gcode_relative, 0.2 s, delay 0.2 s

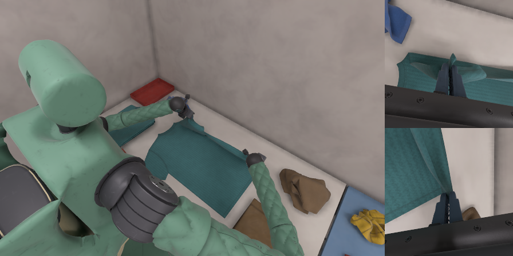R 772 -313 68, 58 0 -81, 82 0 58, 4. L 734 195 175, 54 0 -84, 0 -100 0, 4. Base. Camera -3 -470 1124, 51 45 -73, 66 -75 0

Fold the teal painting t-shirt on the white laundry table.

T1 G91 G1 X-10.0 Y0.5 Z-3.4 A0.1 B-3.8 C0.0 S1.5
T2 G91 G1 X-30.9 Y0.3 Z-14.5 A0.2 B-2.8 C-0.1 S5.4
